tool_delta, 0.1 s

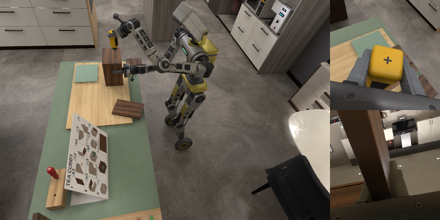R -285 994 1168, -98 0 -19, 19 1 -98, 16. L -269 697 1178, -70 58 40, 50 0 87, 42. Base. Camera 2019, 8 77 63, 99 -11 0

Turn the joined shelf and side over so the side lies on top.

R500500500500500499485 L498500501500500500490 B500500500
